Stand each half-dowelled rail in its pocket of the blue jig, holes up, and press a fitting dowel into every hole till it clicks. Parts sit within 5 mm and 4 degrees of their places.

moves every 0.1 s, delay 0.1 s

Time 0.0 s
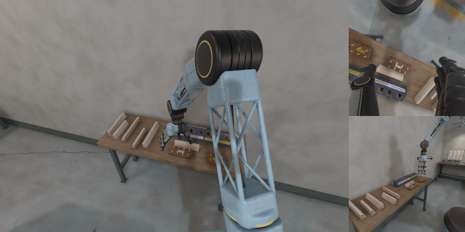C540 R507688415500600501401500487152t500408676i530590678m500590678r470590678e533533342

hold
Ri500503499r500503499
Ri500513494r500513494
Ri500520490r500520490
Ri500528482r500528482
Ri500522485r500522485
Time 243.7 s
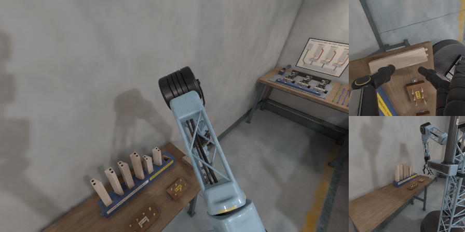C540 R541733411502600492557492418058t500458676i530623659m500539678r470624657e504568363

R486499516490458497500
R486500516489458498500
R487501516487459499500
R486503517486459501500
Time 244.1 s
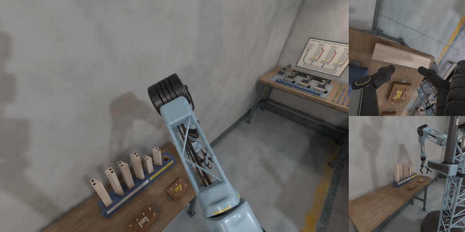C540 R536732417514597482592481467058t500458676i530623659m500539678r470624657e498575365

R487505517485460502500
R487505517484460503500
R488506516482461503500
R489508517482463504500
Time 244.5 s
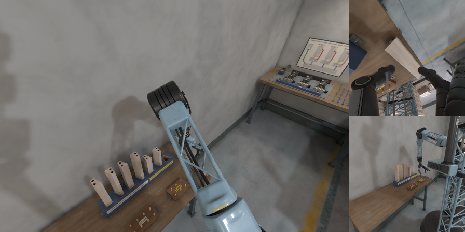C540 R531734423524593474596481520058t500458676i530623659m500539678r470624657e497582368

R491508516483467505500
R494505511488477504500
R497503505493488502500
R498502503496494501500
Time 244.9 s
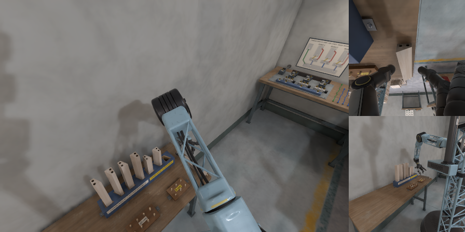C540 R528736429533588465576497565058t500458676i530623659m500539678r470624657e500592373

R498502502497495501500
hold
hold
R500499501500500500500
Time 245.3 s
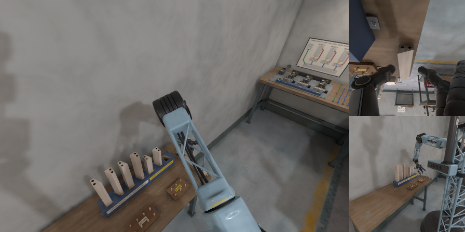C540 R527737429535587464572500570058t500458676i530623659m500539678r470624657e500594374

hold
hold
R499508500
R498516500500501501500
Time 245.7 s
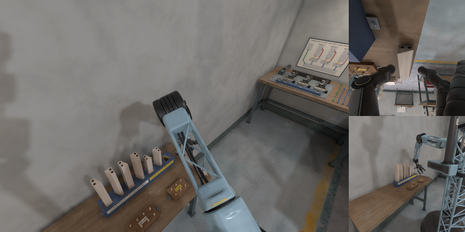C540 R527737430535587464572500570058t500458676i530623659m500539678r470624657e500595375

R497522500
R499522500t500502500m500498500
R499519499t500505500m500495500
R500514499
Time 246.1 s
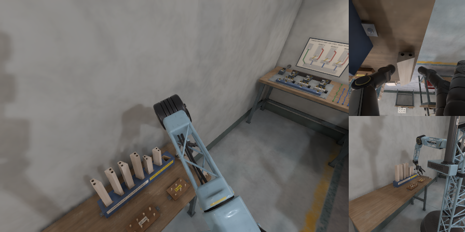C540 R526745430534587464572501569057t500458676i530623659m500539678r470624657e500602377

R500509499t500505500m500495500
R500504500t500505500m500495500
R500502500t500505500m500495500
Rt500505500m500495500
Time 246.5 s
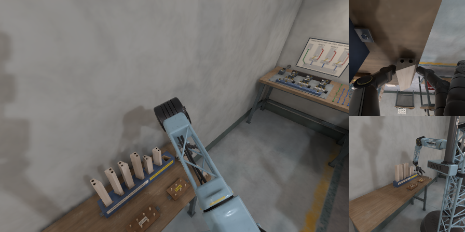C540 R526749430534587464572501569046t500464676i530623659m500533678r470624657e500604377

Rt500501500m500495500
Rt500499500m500495500
Rt500503499i500501499m500496499r500499501
Rt500508498i500498501m500490497r500497503
Rt500513497i500494505m500484495r500494505
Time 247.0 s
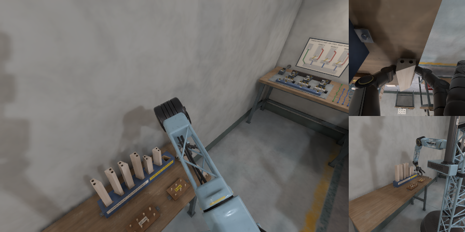C540 R526749430534587464572501569039t500466676i530622660m500528678r470624657e500604377

R500499500t500513497i500492507m500484495r500492506
R500497500500500501500t500513497i500493505m500483495r500492506
R501495499501500502500i500494504m500482494r500492506
R501493499503500503500i500495503r500492505
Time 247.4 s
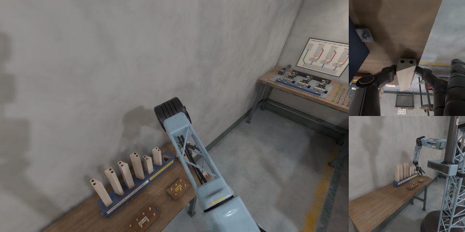C540 R526748430533588464572501569037t500468676i530611668m500528678r470615664e501602377

R502488498505500505500i500493504r500492505
R503483497508500507500i500493504r500492505
R505476495511500510500i500493504r500493504
R506472493513500512500i500493504r500493504
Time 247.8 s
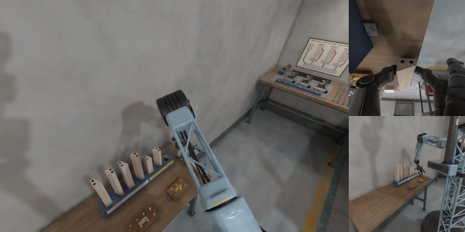C540 R527742429524593474572501569037t500468676i530604672m500528678r470605670e505588374

R509469491514500514500i500494503r500493504
R511469489514500514500
R512470488514500515500i500497501r500495503
R512472487514500515500i500497501r500495503e557452483
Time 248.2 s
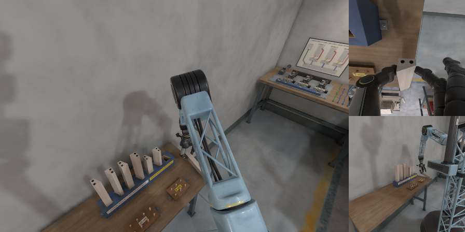C540 R530732426508599491572500570037t500468676i530598675m500528678r470599674e516570369

R512477488512501513500
R510482489509501510500
R509485490508500509500
R509487491507500508500
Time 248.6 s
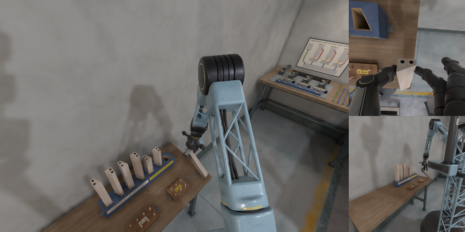C540 R534722421491599509571500570037t500468676i530596676m500528678r470595676e543551362

R509488491507500508500
R507490492506500507500
R507491492505500507500
R507491493505500507500
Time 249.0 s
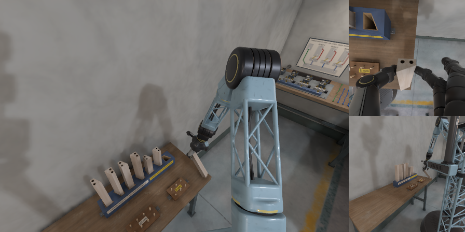C540 R537718418483597517571500570037t500468676i530596676m500528678r470595676e557547359

R508491493506500507500
R508492492506500506500
R508493491505500506500
R507493492505500506500
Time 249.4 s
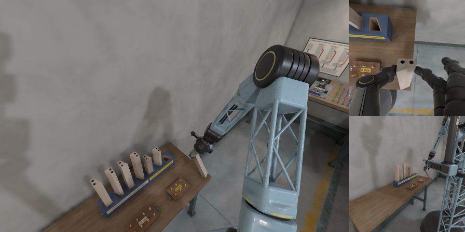C540 R540715414475593526571500570037t500468676i530596676m500528678r470595676e582547353

R508493493505500507500
R508493492506500507500
R509493491506500507500
R509494490506500507500
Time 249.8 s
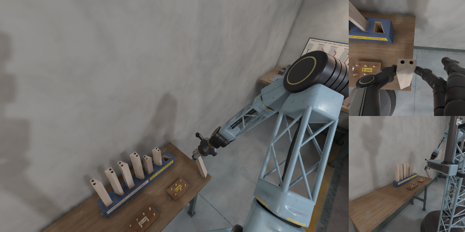C540 R543712412469589532571500570037t500468676i530596676m500528678r470595676e598549347

R509494491506500507500
R509494491507500507500e553522475
R510494490507500508500e554525471
R511495488507500508500
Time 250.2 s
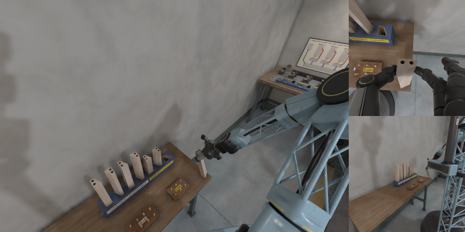C540 R547709408460582541571500570037t500468676i530596676m500528678r470595676e624558335

R512495487508500509500
R512495487508500509500e557538461
R513496486509500509500e555542457
R514497486509500509500e554548452
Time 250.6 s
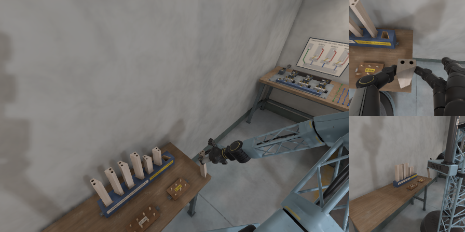C540 R552707403452572549571500570037t500468676i530596676m500528678r470595676e646571320

R514498485510500510500e554556445
R516498485510500511500e550562440
R514499485510500510500e544563438
R510499489507500507500e529550453
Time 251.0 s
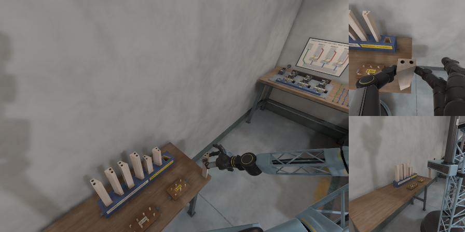C540 R558706397443558558571500570037t500468676i530596676m500528678r470595676e665593298

R505500494504500504500
R502500498
R502500498501500502500
R502500498
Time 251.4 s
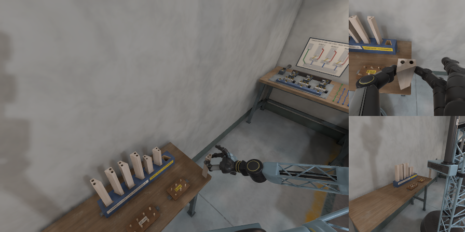C540 R560706395441553560571500570037t500468676i530596676m500528678r470595676e670602290

hold
hold
R499500500
hold
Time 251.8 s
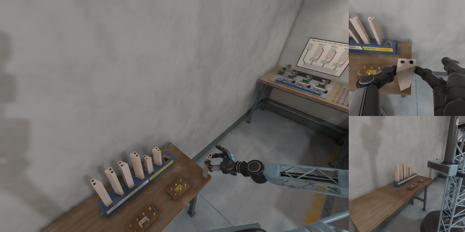C540 R560706395440553561571500570037t500468676i530596676m500528678r470595676e670603289

hold
hold
R499500499
hold
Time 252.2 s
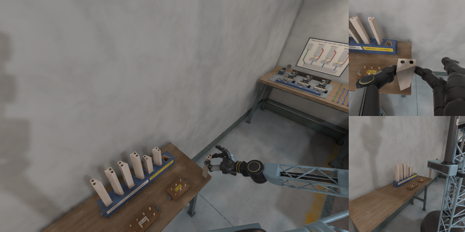C540 R560706395440553561571500570037t500468676i530596676m500528678r470595676e670603289

hold
hold
R500498500t500514496i500499500m500480493
R500495500m500479493
R499492500
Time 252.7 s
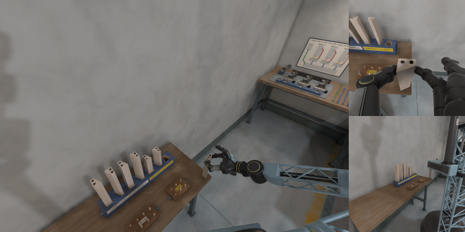C540 R559705395440553561571500570037t500468676i530595676m500528678r470595676e670603289

R499489501
R497488501500498500500
R495488502500496500500
R491489504500494500500
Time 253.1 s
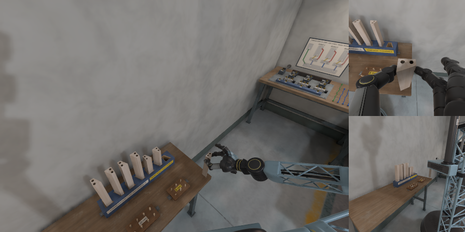C540 R558701395439553559570500571037t500468676i530594676m500528678r470595676e669600289

R487490506500492500500
R483488508500489500500
R479486509500486500500
R477485510500484500500
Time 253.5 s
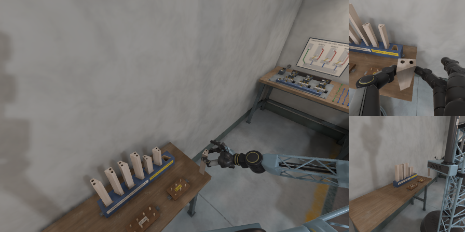C540 R553697397433553551560500580037t500468676i530594676m500528678r470595676e668599292

R475485510500483501500
R474484511500483501500
R474484512500483500500
R473485512500483500500
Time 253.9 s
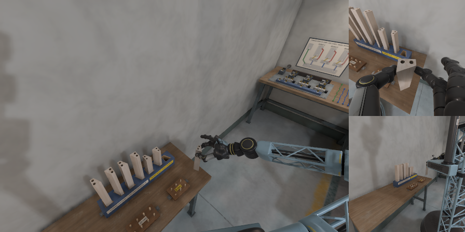C540 R540690402421553531537500593037t500468676i530594676m500528678r470595676e666604304

R473487511500483500500
R474488511501483501500
R474488512501483501500
R473489512500483500500e484518540
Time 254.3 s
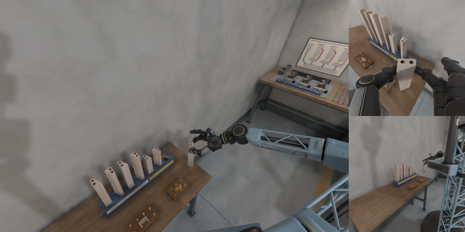C540 R530685406416553512514500599037t500468676i530594676m500528678r470595676e662609318

R473490511500483500500e481515541
R473493511500483500500e478514542
R473495511500483501500
R473496512500483500500
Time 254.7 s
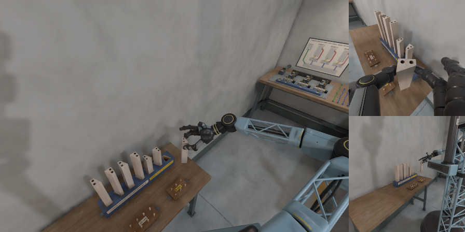C540 R519682410416553491489500599037t500468676i530595676m500528678r470595676e653616335

R473498512500483500500
R472499512500483500500
R472500512500483500500
R472500512500483500500e461514541
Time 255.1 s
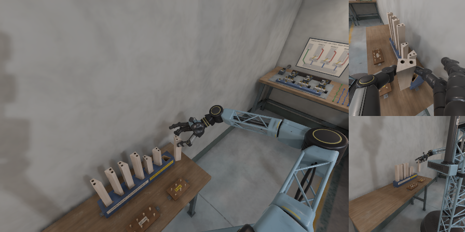C540 R509681414419553473468500595037t500468676i530595676m500528678r470595676e643619348

R472500511500483500500
R473502511500484500500
R474503510500484500500
R476505509500486500500
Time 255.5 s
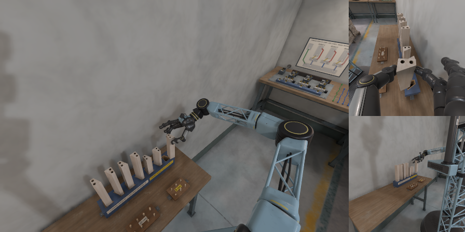C540 R497682419429552453444500583037t500468676i530595676m500528678r470595676e622625368

R479505508500488500500
R484505506500491500500
R488504504500493500500
R493503503500495500500
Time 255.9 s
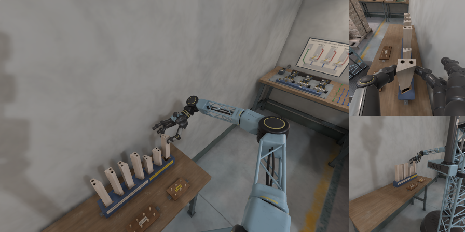C540 R491684421436552444434500575037t500468676i530595676m500528678r470595676e612627375

R496501502
hold
hold
hold
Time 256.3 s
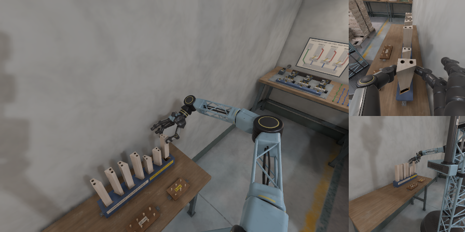C540 R489684422438552441431500573037t500468676i530595676m500528678r470595676e607628377

hold
hold
R501499500
hold
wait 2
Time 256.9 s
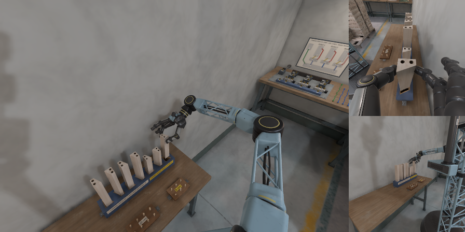C540 R489684422438552442432500573037t500468676i530595676m500528678r470595676e607627377

R500501500
R501502500
R502505501
R502506502e499507501
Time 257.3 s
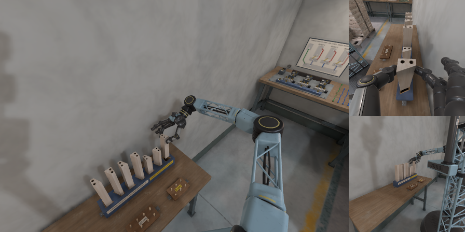C540 R490685422438552442432500573037t500468676i530595676m500528678r470595676e607628377

R502506501
R501506501
R501506500
R500508500
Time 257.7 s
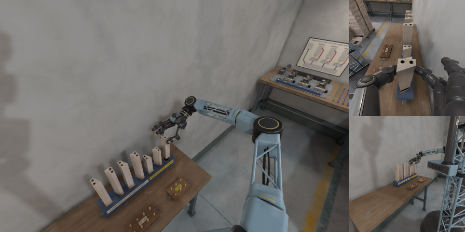C540 R490687422438552442432500573037t500468676i530595676m500528678r470595676e607629377

R500508500
R501507500
R501507500
R500506500
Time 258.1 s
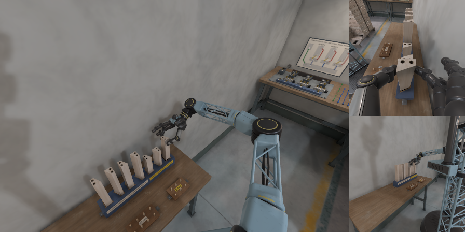C540 R490691422438552442431500573037t500468676i530595676m500528678r470595676e607631377

R500506500
R500506500
R501506500499500500500
R501505500
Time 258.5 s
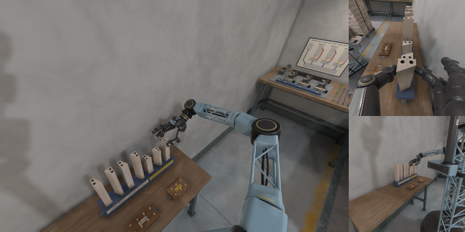C540 R490693422438552441431500573037t500468676i530595676m500528678r470595676e607632377

hold
R500501500
hold
hold
R500506500
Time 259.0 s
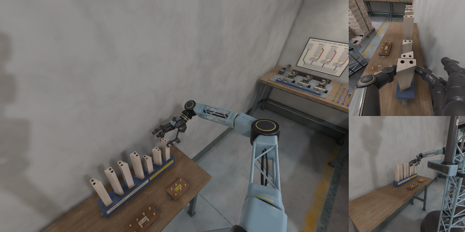C540 R490694423438552441431501573037t500468676i530595676m500528678r470595676e606633378

R500513500e499511500
R500519500
R500519499
R500517499
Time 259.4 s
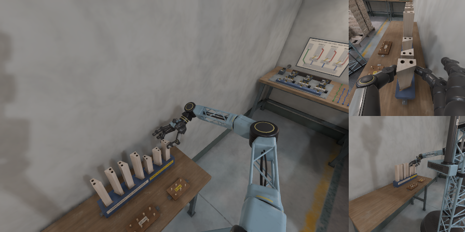C540 R490700423438552441431501573037t500468676i530595676m500528678r470595676e606638378

R500512500
R500506500
hold
hold
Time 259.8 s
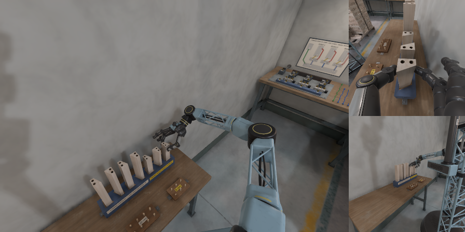C540 R490704423438552441431501573037t500468676i530595676m500528678r470595676e605640378

hold
R500500500t500510497m500484495
Rt500503499m500494498
Rt500499500m500501500
hold
Rt500499500
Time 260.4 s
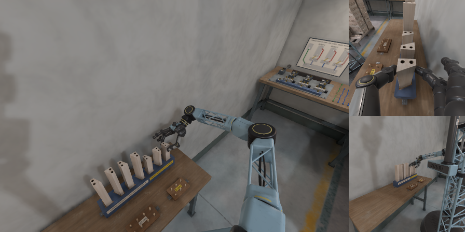C540 R490705423438552441431501573041t500466676i530595676m500530678r470595676e605640378

Rt500499500m500501500
Rt500497500i500502499m500503500r500502499
Rt500493500i500511495m500508500r500511494
Rt500493500i500517491r500518490
Rt500496500i500521488m500505500r500522486
